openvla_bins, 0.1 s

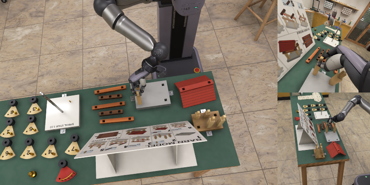R -4 4 924, 6 83 55, -100 8 -1, 1, tips 14 30 104, 13 48 106, 5 38 52, -9 36 47. Base. Camera 958, -9 -43 -90

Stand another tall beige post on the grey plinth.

128 129 130 128 128 128 2 128 128 128 128 128 128 128 128 128 128 128 128 128 128 128
